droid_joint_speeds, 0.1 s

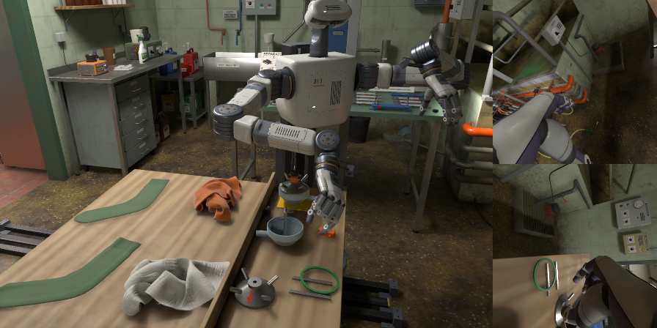R joints 78 47 -86 93 -151 78 -141, 671 -345 124, 10 -59 -80, 100 6 7, 29, tips 15 17 124, 16 77 125, 6 43 74, -10 40 66, -21 40 60. L joints 89 58 -62 129 72 -98 65, 467 210 286, 0 0 -100, -100 0 0, 96, tips 15 12 123, 21 -106 124, 4 -106 125, -13 -107 122, -28 -104 102. Torso joints 654. Base. Camera 1374 -791 662, -86 31 -41, 35 94 -2

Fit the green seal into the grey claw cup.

[-0.19, -0.15, -0.18, -0.44, -0.35, -0.31, 0.07, 0.69, 0.000, 0.000, 0.000, 0.000, 0.000, 0.000, 0.000, 0.000, 0.000, 0.000, 0.000, 0.000, 0.000, 0.000, 0.000, 0.00, 0.01, 0.00, 0.01, 0.00, 0.00, 0.00, 0.00, 0.000, 0.000, 0.000, 0.000, 0.000, 0.000, 0.000, 0.000, 0.000, 0.000, 0.000, 0.000, 0.000, 0.000, 0.000, 0.000, 0.000, 0.000, 0.00]
